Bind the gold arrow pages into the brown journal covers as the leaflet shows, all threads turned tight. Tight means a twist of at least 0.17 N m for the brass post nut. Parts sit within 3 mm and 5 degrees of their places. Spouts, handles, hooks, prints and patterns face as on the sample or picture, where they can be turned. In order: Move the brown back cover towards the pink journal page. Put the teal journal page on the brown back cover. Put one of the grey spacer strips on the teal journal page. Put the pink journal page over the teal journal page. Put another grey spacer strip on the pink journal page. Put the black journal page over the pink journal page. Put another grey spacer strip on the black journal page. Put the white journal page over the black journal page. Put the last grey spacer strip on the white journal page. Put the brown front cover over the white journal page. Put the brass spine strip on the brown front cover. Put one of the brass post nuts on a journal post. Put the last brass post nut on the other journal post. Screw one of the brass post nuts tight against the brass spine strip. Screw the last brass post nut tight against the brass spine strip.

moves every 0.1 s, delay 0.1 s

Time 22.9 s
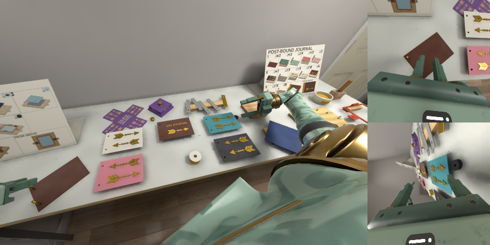C548 R577612376407536503536593507090e603579307 L380608293502582557600501496022e377562189 E466547

L509469537492510500500
L508473532493509501500
L506480524495507501500
L503487515497504500497
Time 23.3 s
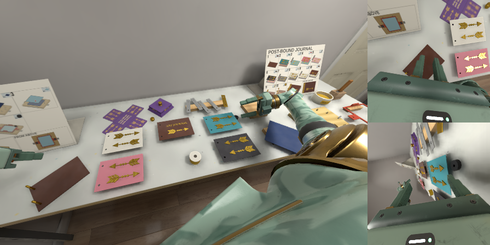C548 R577612376407536503536593507090e603579307 L383596306508588548598500482022e377557208 E466547

L501493507
hold
hold
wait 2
R498505497501500497500
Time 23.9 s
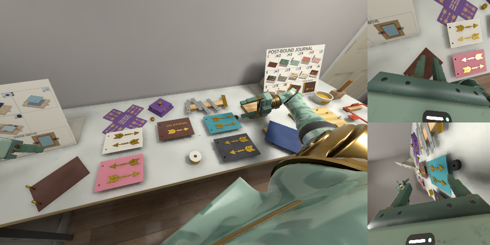C548 R577612376407536503536593507090e603579308 L384595309509588547598500481019e377556211 E466547

R494511494502499495500
R492514493502499494500 L500500499
R490514493502499494500
R488510493501500495500e498515487
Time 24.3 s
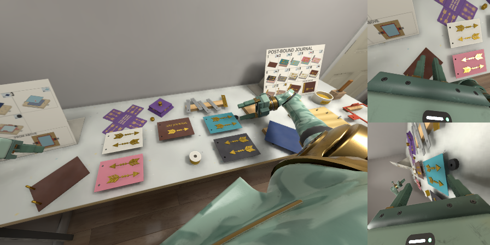C548 R574617374410543503543590509090e603583303 L384595308509588547598500481019e377556211 E466547

R486507494
R486504496500500499500
R488502497
R493500498
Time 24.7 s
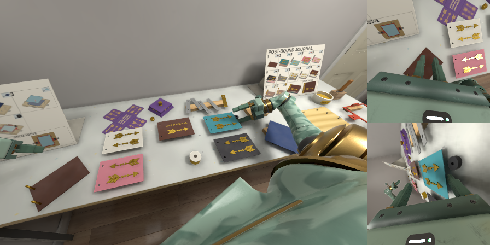C548 R568620372411546503546588510090e602587299 L384595308509588547598500481019e377556211 E466547

hold
hold
R500500499500500500460
R500500500501500500460
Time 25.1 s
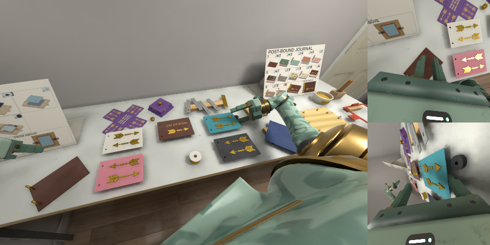C548 R567620372411546503546588510090e602588299 L384595308509588547598500481019e377556211 E466547

R500500500501500500460
R500499500500500500460
R500499499500500500460
R500499499500500500480
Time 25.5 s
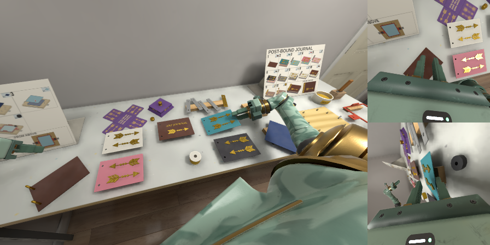C548 R567620372411546503546588510010e602588299 L384595308509588547598500481019e377556211 E466547

hold
hold
hold
hold
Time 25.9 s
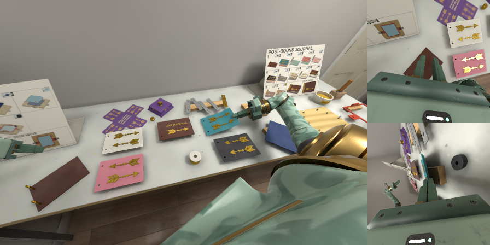C548 R567620371411546503546588510001e602588299 L384595308509588547598500481019e377556211 E466547

R503492501
R505483501
R506472501
R506465501
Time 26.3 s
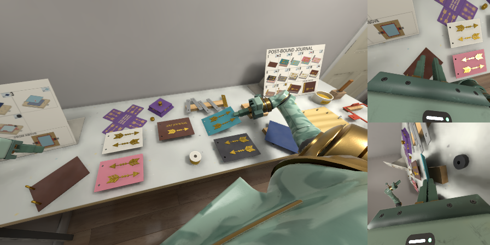C548 R568615372411546503546588510002e604585299 L384595308509588547598500481019e377556211 E466547

R504462500
R502465500e505493501
R500472500
R500481500
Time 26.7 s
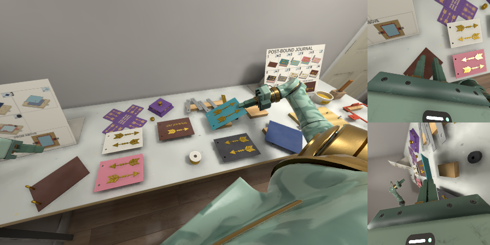C548 R570600372411546503547588510002e607582299 L384595308509588547598500481019e377556211 E466547

R500490499
hold
R500499500
hold
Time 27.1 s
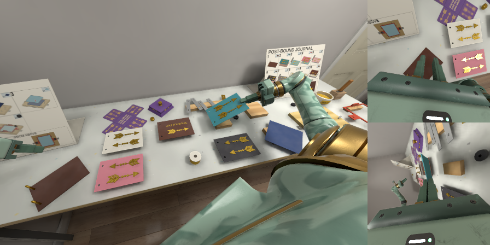C548 R570596372411546503546588510002e607581299 L384595308509588547598500481019e377556211 E466547

B500501501
B502505510
B505513527
B508521545
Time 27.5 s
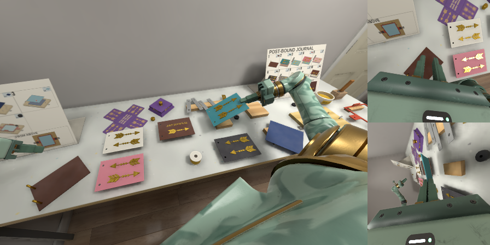C548 R569596372411546503546588510002e604581300 L383594308509588547598500481019e375556209 E466547

B509527556
B509529560
B509527556
B508521544
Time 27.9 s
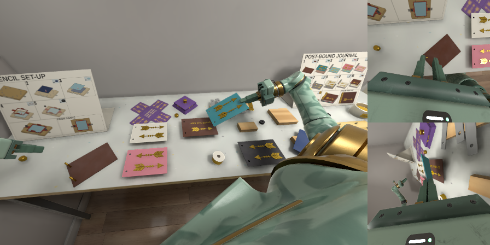C548 R570596372411546503546588510002e605581301 L384595308509588547598500481019e376556208 E466547

B505513527
hold
hold
hold
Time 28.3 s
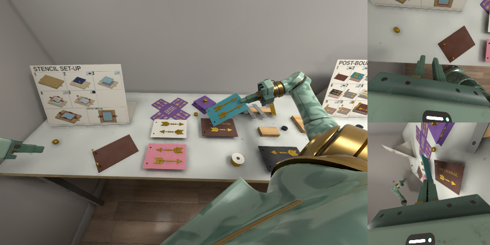C548 R570596372411546503546588510002e608581299 L384595308509588547598500481019e377556211 E466547

hold
hold
hold
hold
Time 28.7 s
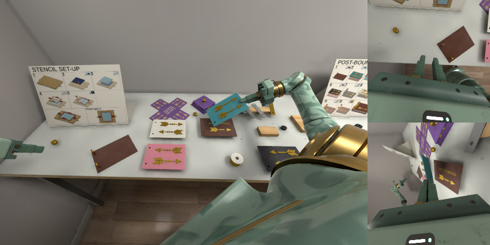C548 R570596372411546503546588510002e608581299 L384595308509588547598500481019e377556211 E466547

hold
hold
hold
Re506494498
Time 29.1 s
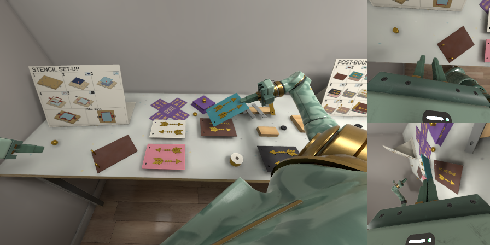C548 R570596372411546503546588510002e607581299 L384595308509588547598500481019e377556211 E466547

Re512485497
R501500499e516479496
Re516477497
R501500499e514477498
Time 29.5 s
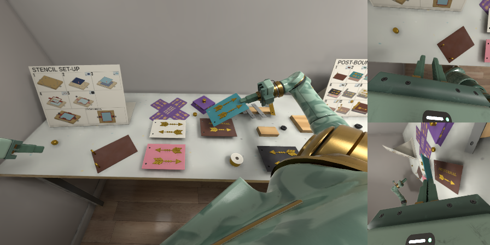C548 R570596372411546503546588511002e613573298 L384595308509588547598500481019e377556211 E466547

R501499499e512477499
Re511474501
Re508480501
hold
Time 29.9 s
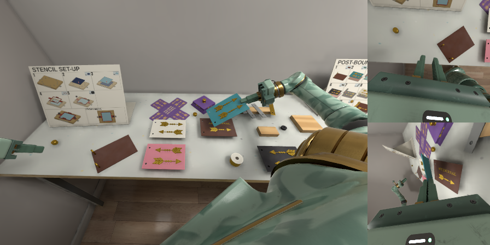C548 R570596372411546503546588511002e618564298 L384595308509588547598500481019e377556211 E466547

hold
hold
hold
R491501497499499501500
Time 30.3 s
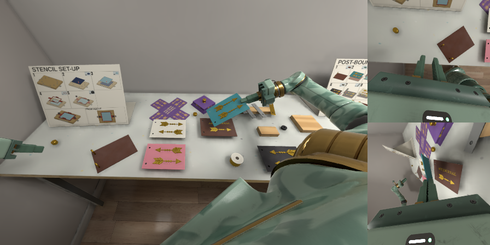C548 R570596372411546503546588511002e618563298 L384594308509588547598500481019e377556211 E466547

R480502495
R467503492499497502500
R457504489499496503500
R451504488499495503500
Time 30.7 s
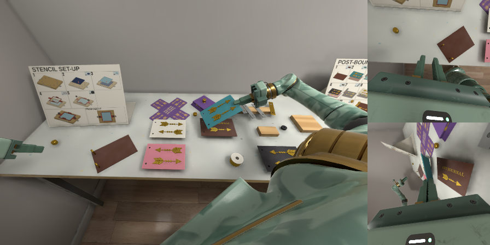C548 R557598369410544499543589511002e616566298 L384594308509588547598500481019e377556211 E466547

R449505488499495504500
R449504488498495504500
R449505487498495503500
R449504487499495503500
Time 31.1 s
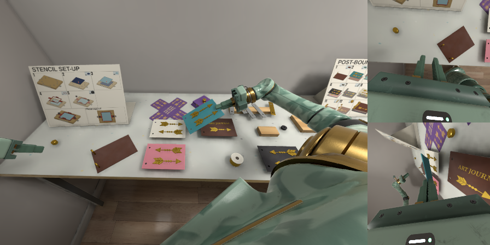C548 R535600364409539491538592512002e612572302 L384594308509588547598500481019e377556211 E466547

R448504487499495504500
R448505487499495504500
R448505487498495503500
R449505488498495503500
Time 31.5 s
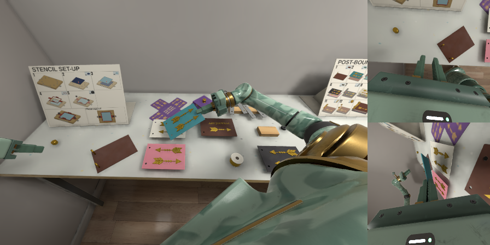C548 R513603359408534483533594512002e602580307 L384594308509588547598500481019e377556211 E466547

R449504488499495504500
R449504487499495504500e465523508
R449505487499496503500
R449505488499496503500
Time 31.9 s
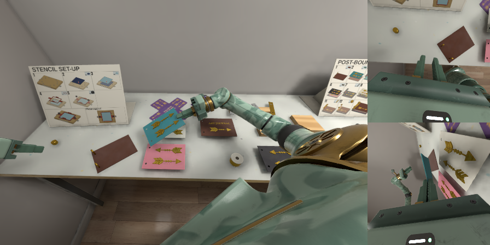C548 R491605354407529475527596512002e588589312 L384595308509588547598500481019e377556211 E466547

R449505488498495503500
R449505487498495503500
R449505487499495503500
R449505488499496503500
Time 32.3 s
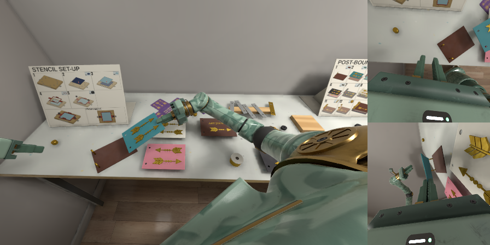C548 R469607349408524468521597511002e570594316 L384595308509588547598500481019e377556211 E466547

R450505488499496503500
R454506488499496503500
R460508488499496503500
R471510489
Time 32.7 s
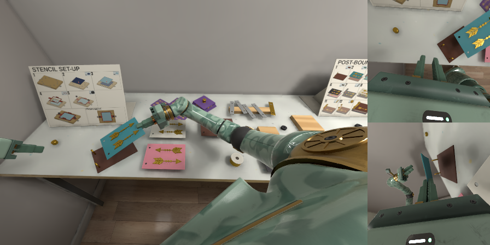C548 R449610344410519461516598511002e552596317 L384595308509588547598500481019e377556211 E466547

R483510491
R493506495
hold
hold
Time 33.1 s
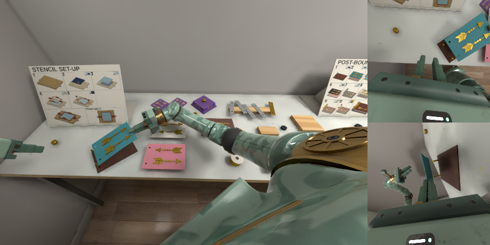C548 R444613342410518461515598510002e548596316 L384595308509588547598500481019e377556211 E466547

R501500500
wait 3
R497501500501499500500
R494502500
R493504498501499499500
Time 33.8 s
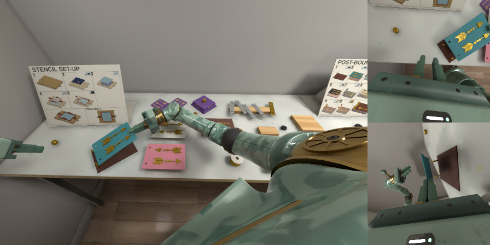C548 R443614342410519461515598511002e546596316 L384595308509588547598500481019e377556211 E466547

R494505495
R495506495
R496505496
R497504497
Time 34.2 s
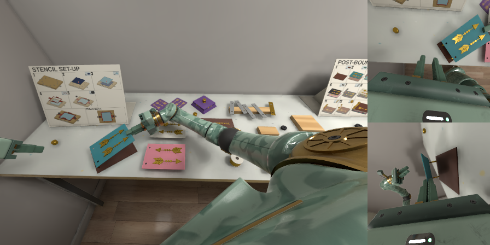C548 R441616341410520460516598512002e544596316 L384595308509588547598500481019e377556211 E466547

R497503497
R497503497
R498502498501500499500
R499501499502500498500
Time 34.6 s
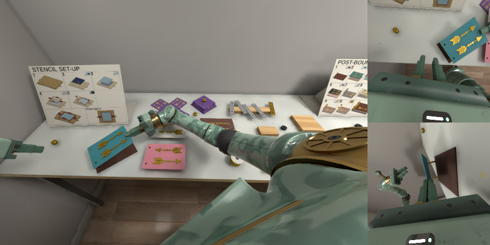C548 R439618340411520460516598512002e543597315 L384595308509588547598500481019e377556211 E466547

R500500500503500497500
R499500499505500494500
R498499497507500491500e503496504
R497499496507500490500
